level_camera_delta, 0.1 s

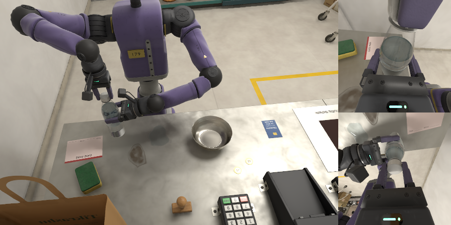R -246 554 550, 0 100 -1, -100 0 -7, 32. L -250 649 550, -97 25 -1, -1 0 100, 60. Camera 766, -4 76 64, 100 5 0

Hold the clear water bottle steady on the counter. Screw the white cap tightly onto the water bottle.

R499502501501550500492 L500500499500500500493
